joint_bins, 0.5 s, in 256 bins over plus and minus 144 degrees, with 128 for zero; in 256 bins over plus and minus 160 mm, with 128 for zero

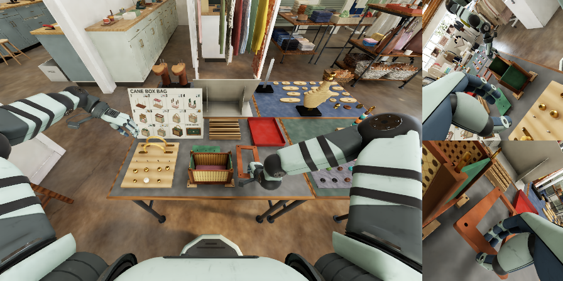R joints 114 32 38 132 49 45 2, 424 -185 68, 0 -1 -100, 100 -6 0, 18, tips 13 24 104, 20 55 105, 5 55 105, -9 35 48. L joints 126 44 19 63 -9 -85 -106, 519 330 249, -2 -17 -98, 14 98 -17, 30, tips 12 -18 105, 20 -60 105, 5 -61 106, -8 -34 56. Torso joints 743. Base. Head 0 50. Camera 133 1 679, 63 0 -77, 0 -100 0

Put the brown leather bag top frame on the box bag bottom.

145 135 133 133 130 110 118 11 128 128 128 128 128 128 128 128 128 128 128 128 128 128 128 128 128 128 128 95 128 128 128 128 128 128 128 128 128 128 128 128 128 128 128 128 128 128
